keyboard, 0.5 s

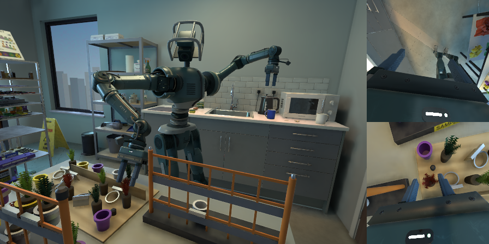R -203 364 604, -21 86 -47, -92 0 40, 50. L 582 -3 1225, 0 100 0, -70 0 -71, 110. Base. Camera 482, 1 22 98, 100 -3 0

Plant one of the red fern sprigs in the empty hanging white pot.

R> a1 f51 w1
